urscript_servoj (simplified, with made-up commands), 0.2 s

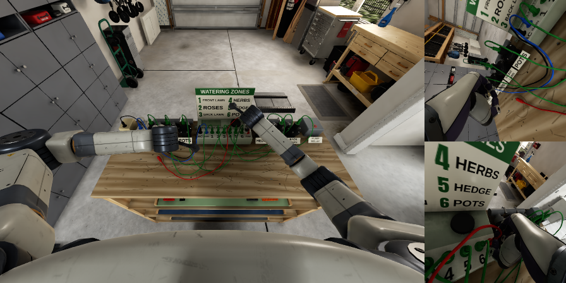R joints 39 24 -45 91 7 -93 81, 623 -193 955, 9 8 -99, 74 -68 1, 0, tips 18 37 104, 19 56 106, 6 44 70, -10 40 62, -21 39 55. L joints 69 44 -90 126 27 -107 67, 472 216 1028, 0 50 -87, -100 0 0, 0, tips 17 -40 106, 19 -52 107, 7 -44 68, -10 -41 61, -22 -40 55. Torso joints 816. Base. Head 0 53. Camera 119 1 1519, 60 0 -80, 0 -100 0
right: servoj([0.6825, 0.4191, -0.7784, 1.5944, 0.1183, -1.6185, 1.4197])
right: rq_move(255)
right: set_thumb([0.018, 0.037, 0.104])
right: set_index([0.019, 0.056, 0.106])
right: set_middle([0.006, 0.044, 0.070])
right: set_ring([-0.010, 0.040, 0.062])
right: set_little([-0.021, 0.039, 0.055])
left: servoj([1.2062, 0.7648, -1.5624, 2.2017, 0.4722, -1.8632, 1.1655])
left: rq_move(255)
left: set_thumb([0.017, -0.040, 0.106])
left: set_index([0.019, -0.052, 0.107])
left: set_middle([0.007, -0.044, 0.068])
left: set_ring([-0.010, -0.041, 0.061])
left: set_little([-0.022, -0.040, 0.055])
set_torso([0.816])
set_base([0.000, 0.000, 0.0000])
set_head([-0.0014, 0.9256])

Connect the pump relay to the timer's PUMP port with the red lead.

right: servoj([0.6864, 0.4167, -0.7759, 1.5877, 0.1291, -1.6281, 1.4085])
right: set_thumb([0.020, 0.055, 0.095])
right: set_index([0.022, 0.040, 0.097])
right: set_middle([0.006, 0.044, 0.067])
right: set_ring([-0.010, 0.040, 0.060])
right: set_little([-0.020, 0.039, 0.054])
left: servoj([1.2086, 0.7621, -1.5605, 2.1968, 0.4760, -1.8626, 1.1621])
left: set_thumb([0.017, -0.041, 0.105])
left: set_index([0.019, -0.050, 0.107])
left: set_ring([-0.010, -0.041, 0.060])
left: set_little([-0.021, -0.040, 0.055])
set_base([0.000, 0.000, 0.0002])
